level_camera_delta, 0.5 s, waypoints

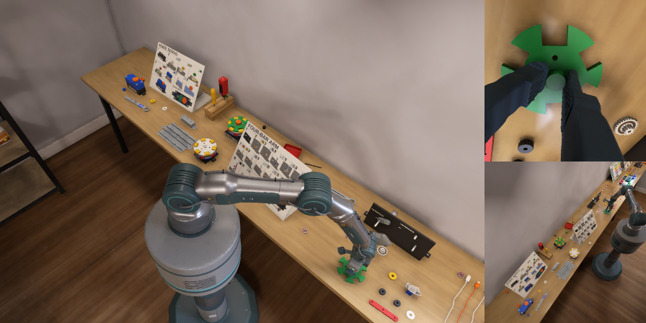R 459 1393 583, 9 99 11, 59 -14 79, 23. Base. Camera 2235, -1 77 64, 100 1 0

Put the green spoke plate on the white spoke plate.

R470440520500477499477 B500499500
